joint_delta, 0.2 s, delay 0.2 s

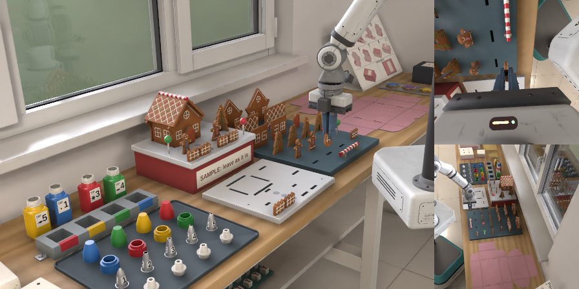R joints -62 14 135 -1 32 106, 231 312 110, 1 0 -100, -69 -72 0, 6. Torso joints 459. Base. Camera -1150 702 639, 93 -5 -36, -7 -100 -4

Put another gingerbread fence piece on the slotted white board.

R344535474509490645500 B500500500
